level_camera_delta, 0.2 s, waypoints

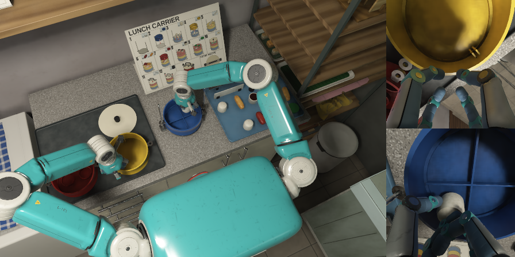R -28 1098 644, 4 99 12, -94 -1 35, 37, tips 0 -25 122, -17 0 79, 0 26 126, 11 0 102. L -289 1073 349, 1 100 1, 91 -1 41, 28, tips 0 21 123, 21 0 122, 0 -21 123, -20 0 123. Base. Camera 1156, 0 90 44, 100 0 0

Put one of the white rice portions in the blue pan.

R500514500500500500485t500503499i500500501m500496500r503500496 L500500500500500500501i501500500m500499500r499500500
